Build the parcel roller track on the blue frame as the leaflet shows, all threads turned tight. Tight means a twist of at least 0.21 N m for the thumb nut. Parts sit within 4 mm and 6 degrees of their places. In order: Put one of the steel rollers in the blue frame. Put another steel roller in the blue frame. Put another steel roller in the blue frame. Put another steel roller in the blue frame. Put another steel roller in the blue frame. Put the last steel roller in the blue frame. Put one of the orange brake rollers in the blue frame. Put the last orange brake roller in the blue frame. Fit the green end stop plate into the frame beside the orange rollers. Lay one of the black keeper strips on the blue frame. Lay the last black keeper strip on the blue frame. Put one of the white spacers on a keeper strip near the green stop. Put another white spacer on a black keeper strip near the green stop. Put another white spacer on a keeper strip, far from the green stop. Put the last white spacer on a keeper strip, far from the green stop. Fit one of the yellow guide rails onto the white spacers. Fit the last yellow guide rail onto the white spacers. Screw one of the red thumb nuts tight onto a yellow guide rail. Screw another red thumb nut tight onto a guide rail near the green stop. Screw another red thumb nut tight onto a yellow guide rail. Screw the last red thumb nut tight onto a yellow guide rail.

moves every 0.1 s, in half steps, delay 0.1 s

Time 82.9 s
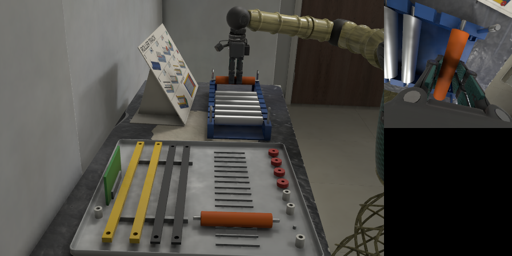C524 R543624644500600499505501600031e654587685

R501500498
hold
hold
hold
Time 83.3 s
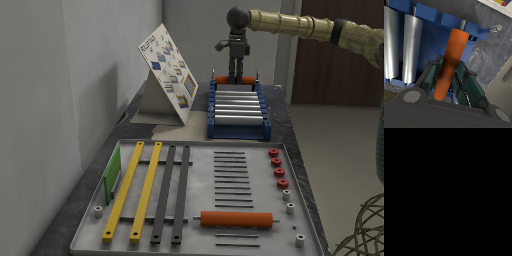C524 R543624644500600499505501600031e654587685

hold
hold
hold
R501494496
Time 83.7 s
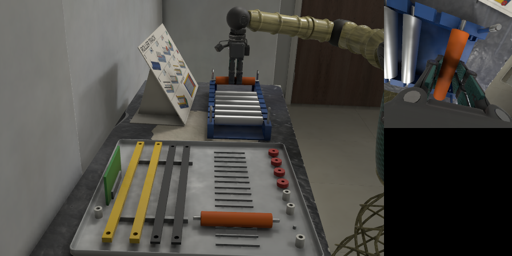C524 R543624644500600499505501600031e654587685

R501494496
hold
hold
hold
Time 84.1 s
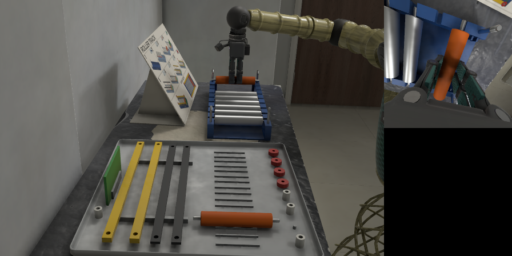C524 R543624644500600499505501600031e654587685

hold
hold
hold
hold
hold
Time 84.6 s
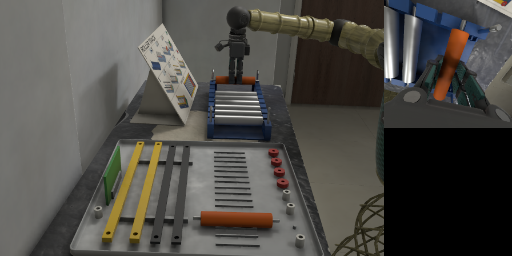C524 R543624644500600499505501600031e654587685

hold
hold
hold
R500498500
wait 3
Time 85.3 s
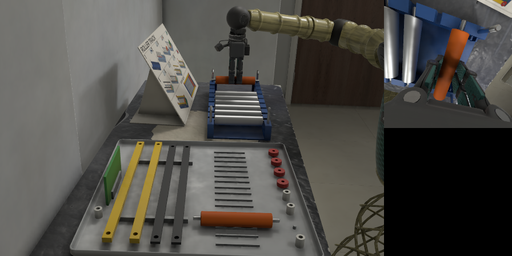C524 R543624644500600499505501600031e654587685

hold
R501498498
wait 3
R500504500
R500512500
R500524500
R500530500
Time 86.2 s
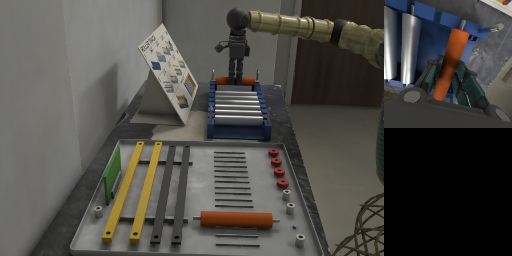C524 R543626644500600499505501600031e654588685

R500524500
R501514498
hold
hold
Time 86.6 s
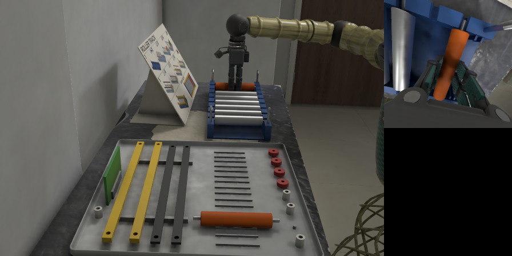C524 R543631644500600499505501600031e655589685

hold
R500500500500500500510
R500500500500500500505
hold
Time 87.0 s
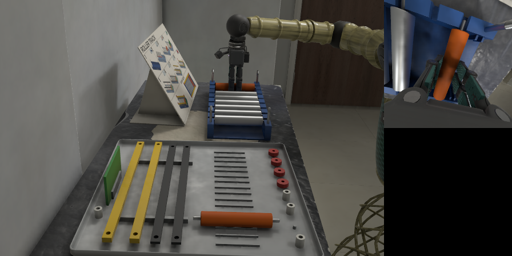C524 R543631644500600499505501600038e655589685

hold
R500494497
R500486497
R500470497
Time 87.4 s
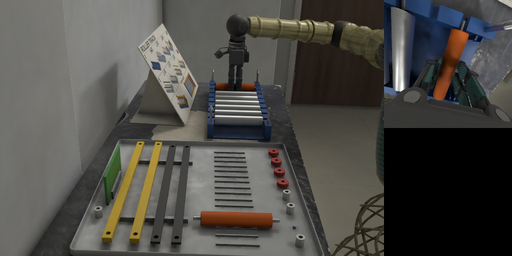C524 R543631644500600499505501600036e655589685

R501450496
R499440474
R495444439
R492460413
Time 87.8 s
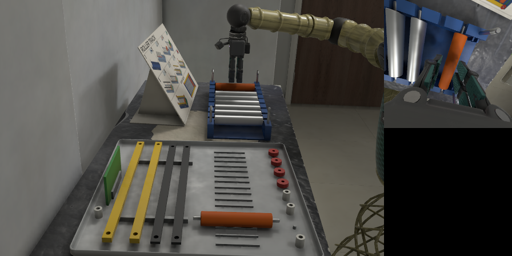C524 R542620641500600499505501600036e653586685

R491476397
R491488390e449422492
R490496389e442424488
R488500390e434428482
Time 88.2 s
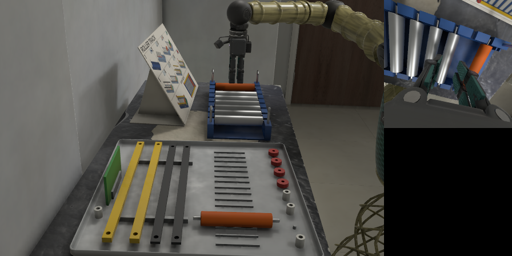C524 R541616619500600500505500600036e643569684

R490500391e435418477
R492502393
R490498391499500502500
R490498391
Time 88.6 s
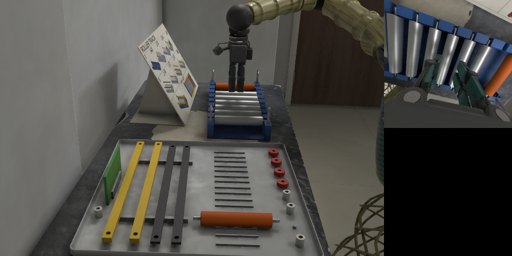C524 R539616595501600500505500600036e628550678

R490500391
R490502391e415434443
R490500391e415444440
R490500391e417446434
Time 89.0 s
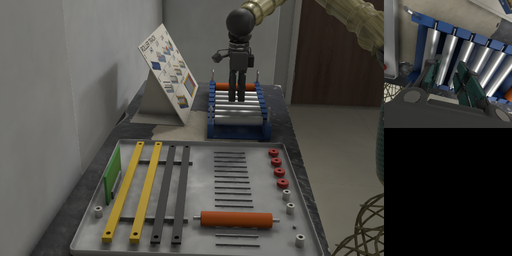C524 R537616571500600501505499600036e610532667

R488500390497498500500e417448427
R488500390e418454423
R488498390e420460420
R490500391499500502500e425464416
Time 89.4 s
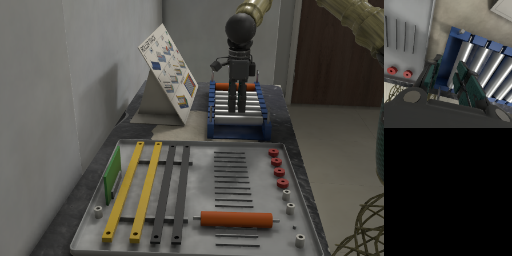C524 R535616547501600500504500600036e591520650

R489500393e429468414
R488500390e430472409
R488500390e434476407
R490500391e438482405
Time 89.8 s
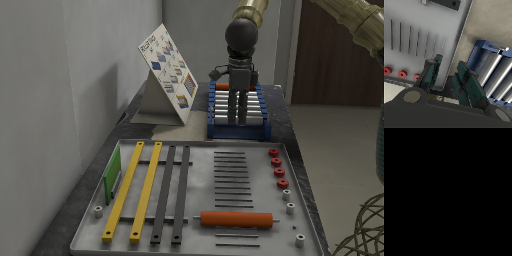C524 R533616524500600501504499600036e575513630

R489498393e445486406
R488500390e447488402
R488502390e451492400
R488500390e456494401
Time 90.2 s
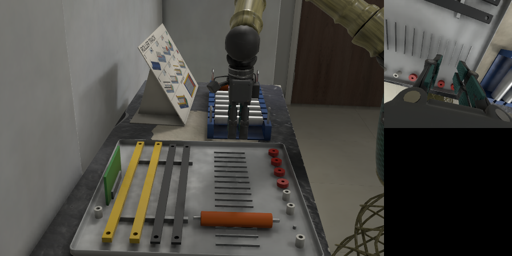C524 R531616500500600501504499600036e563509608

R488500390e459498401
R487498392e463502401
R488500390499498502500e467506402
R490500391e472508403
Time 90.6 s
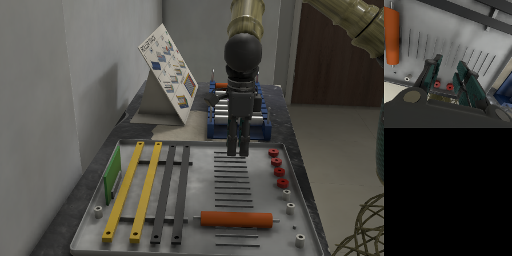C524 R529616477500600501504499600036e554508586

R489500393e475508402
R487500392e477512402
R489504393e482516403
R490508399e485520408
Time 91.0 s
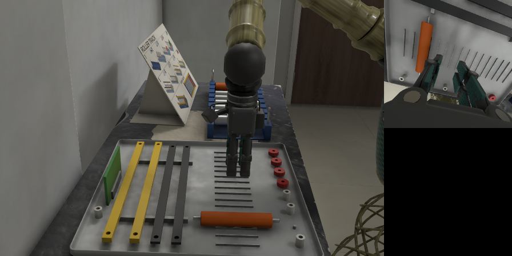C524 R528616453500600501503499600036e548510564

R490518411e486524418
R494530436e487524439
R495538466e490522463
R497534488e492518484
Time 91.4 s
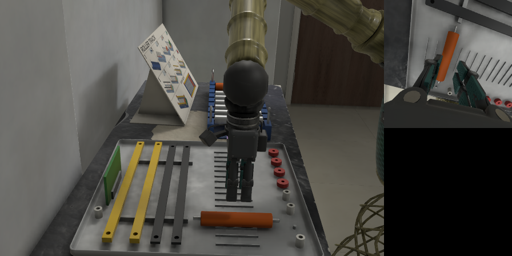C524 R527621436500600501503499600036e546515546

R500522497
R500510500
hold
hold
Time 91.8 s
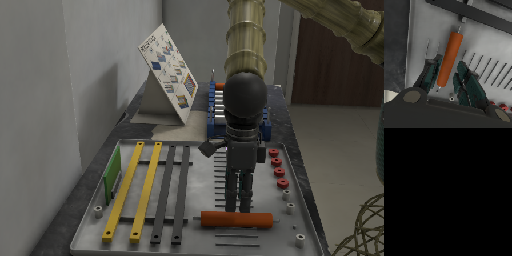C524 R526625435500600500503500600036e544517544

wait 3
R500504500500500500506
R500510500
R500524500
R502538501
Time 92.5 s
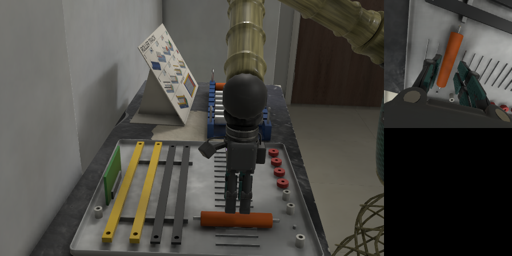C524 R526626435500600500503500600042e544518543

R502544501501500498500e487526493
R500540500
R498526499
R501514498
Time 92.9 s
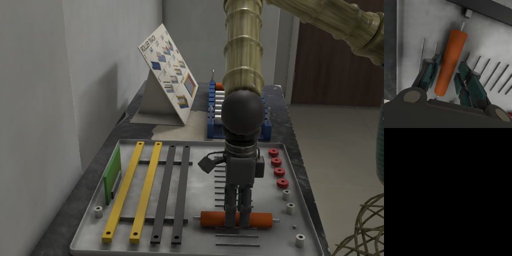C524 R526635436501600501503499600042e542522542

hold
hold
hold
hold
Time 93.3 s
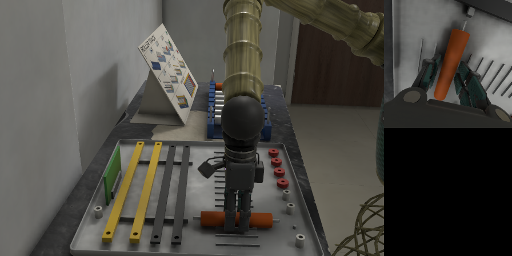C524 R526637435501600500503500600042e542523541

R502500501500500500460
R500500500500500500460
R500500500500500500460
hold
R501496498
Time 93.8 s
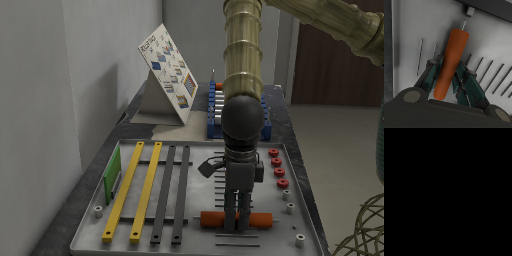C524 R526637436501600500503500600031e542523541

R500488500
R500470500
R502450501e508480516
R503430510e512472528
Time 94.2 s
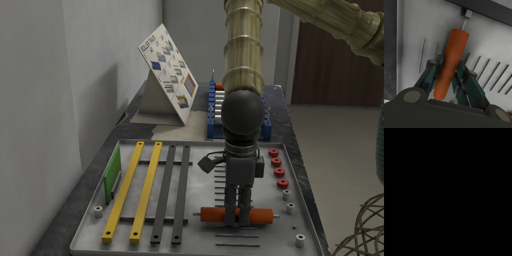C524 R526633436501600500503499600031e543521541

R503418527e518460543
R505422551e521456562
R506432574e523458581
R509450590e523466594
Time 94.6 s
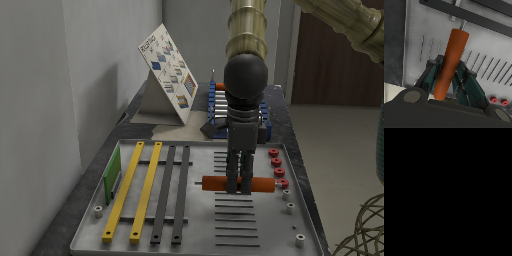C524 R527616444500600500503500600031e546513551

R510464599e524474599
R511474604e526480603
R510482606e528484602
R508488607e530490601
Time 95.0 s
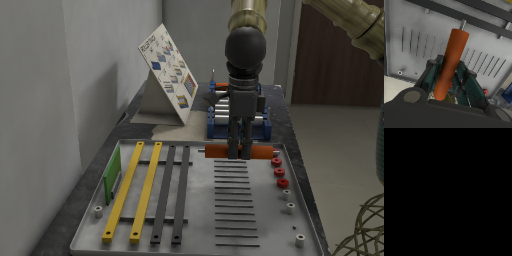C524 R529609465500600500503500600031e551507572

R510492606e533494601
R511496607e536500600
R510496609e540502601
R510498609e542508602
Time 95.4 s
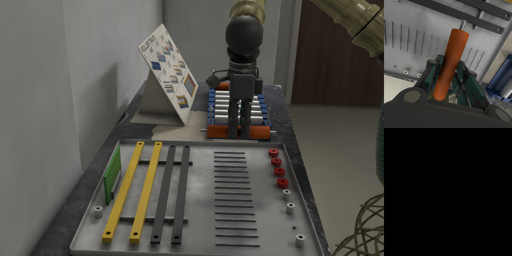C524 R531607489500600500503500600031e558506595

R511500607500502500500e546512600
R511502607e551514599
R511500607e554518596
R508500607e558522594
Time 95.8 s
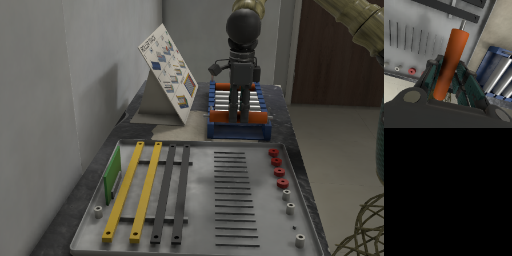C524 R533607512500600499504501600031e569508617

R508500607e562526592
R511500607e564530589
R511500607e568534587
R511500607e573538583
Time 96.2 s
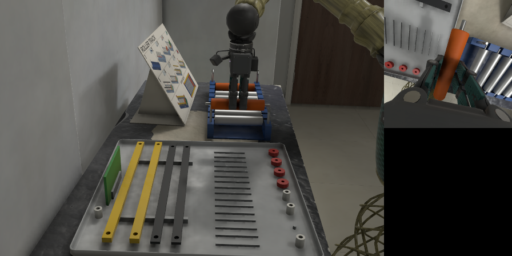C524 R534607536500600499504501600031e582514638

R511502607e576544580
R510500606e576548575
R510500606e577550571
R510500606e579556568
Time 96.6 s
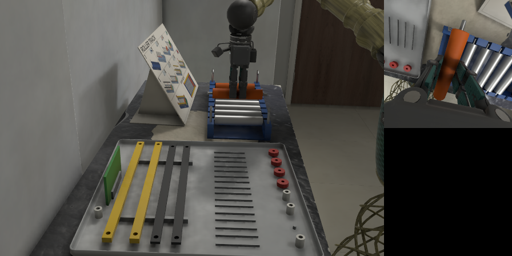C524 R536607559500600499504501600031e599524657

R511500607e580558560
R510500609e579566558
R510500606e577570551
R510502609e576576545
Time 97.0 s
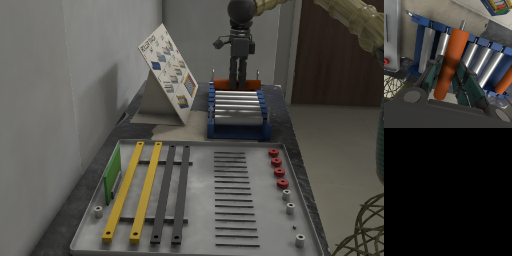C524 R538607583500600499504501600031e616537671

R510500609501502498500
R511502607
R511506604
R510512606
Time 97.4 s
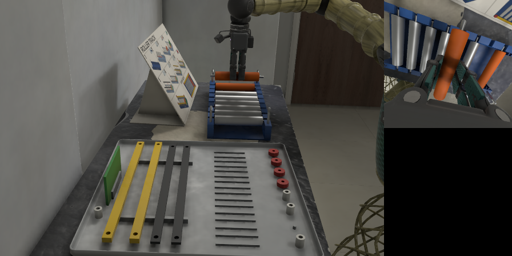C524 R540608606500600498504502600031e633555681

R509520603
R507532592
R508546575
R504552550
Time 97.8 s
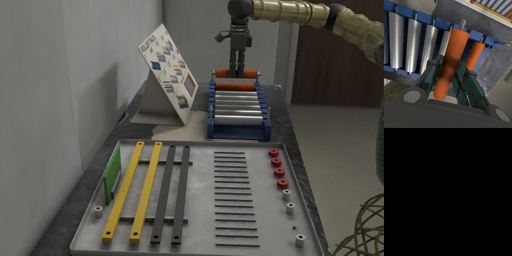C524 R542613627500600498505502600031e645572685

R502548524
R501536508
R500522500
R500508497
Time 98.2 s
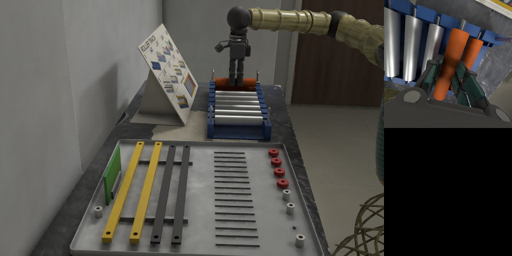C524 R542623633500600499505501600031e650579685

hold
hold
hold
hold
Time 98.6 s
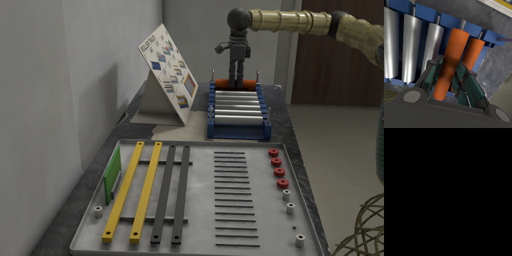C524 R542623632500600499505501600031e650579685

hold
R501506498
R500514500
R500526500
R501532498
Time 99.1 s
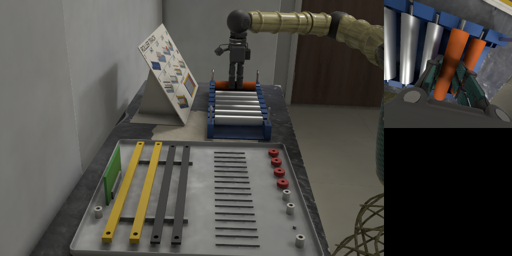C524 R542626633500600500505500600031e650580685

R501526498
R501514498
hold
R501500498
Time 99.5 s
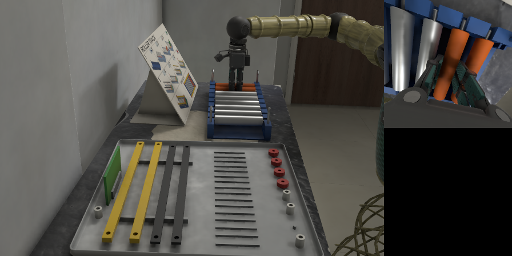C524 R542631633500600500505500600031e650581685

hold
hold
R501500498500500500510
R501500498500500500505
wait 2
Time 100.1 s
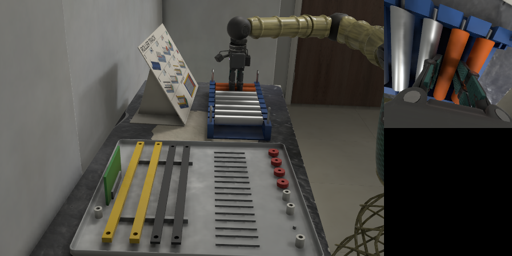C524 R542631632500600499505501600039e651581685

R498494499
R498486499
R500468497
R500448497
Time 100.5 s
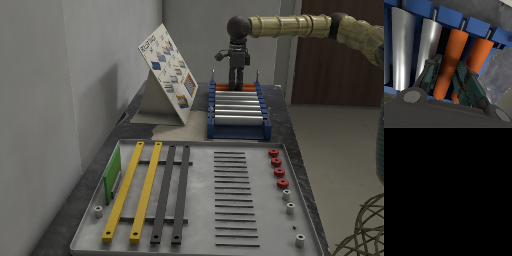C524 R542630632500600499505501600036e650581685

R493432485500504500500
R481422464500510500500
R468426442501516498500
R456442424501520498500
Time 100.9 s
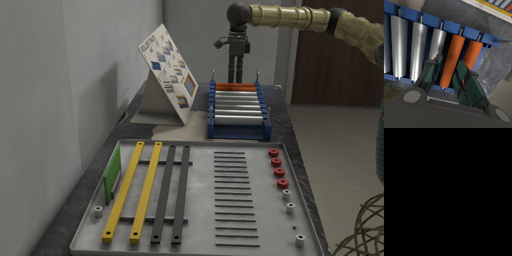C524 R540616629499600499508501600036e646574685

R452458413500524500500
R449470406499526502500e420402467
R448482405499526502500e417414462
R447490407499526502500e414420455
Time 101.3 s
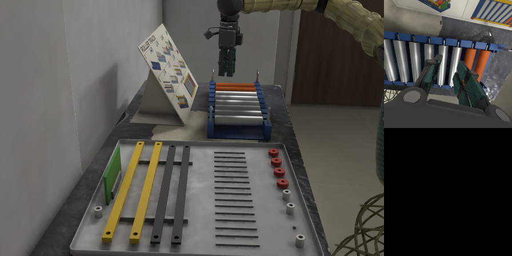C524 R530606611500600500525500597036e630550679

R445494406499526502500e413426449
R445494403499526502500e412432444
R446498404499528502500e414438438
R445500406499528502500e417446434
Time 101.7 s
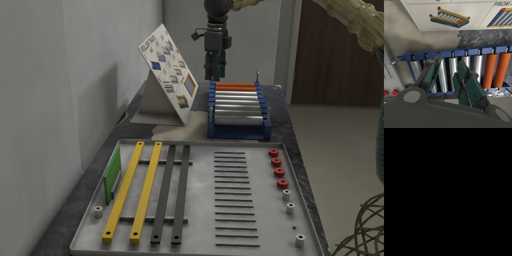C524 R519604590500600501544499590036e610533667

R445500406499526502500e416452429
R445500403499526502500e419458428
R446500404499526502500e422464426
R445500406499526502500e426468422
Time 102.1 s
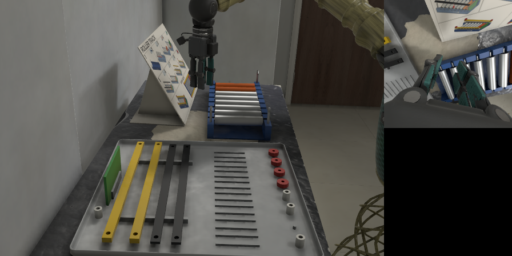C524 R507604569500600501561499579036e591522651

R445500406499528502500e428472418
R445500406499528502500e431478418
R445500403499528502500e434480415
R445500406499526502500e437486413
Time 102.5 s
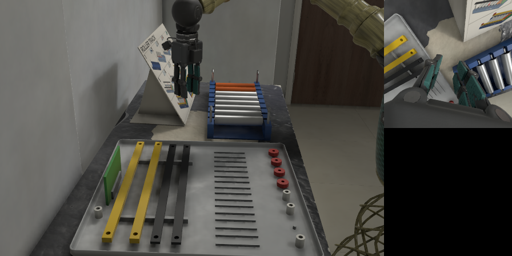C524 R496604548500600501576499565036e575515632

R445502406499526502500e443490412
R445500406498526503500e445492408
R445500406499526502500e448496408
R445500406499528502500e449502406
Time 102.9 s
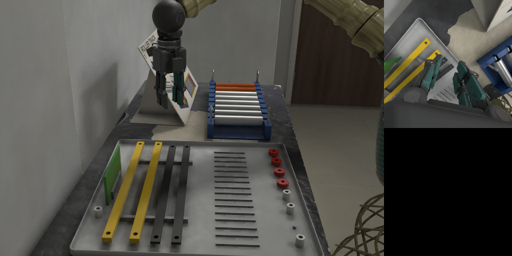C524 R484605527500600500588500548036e562512612

R444500407499528502500e453506404
R444500407500526503500e456508401
R443500404500526503500e459512401
R445500406499526502500e461518400
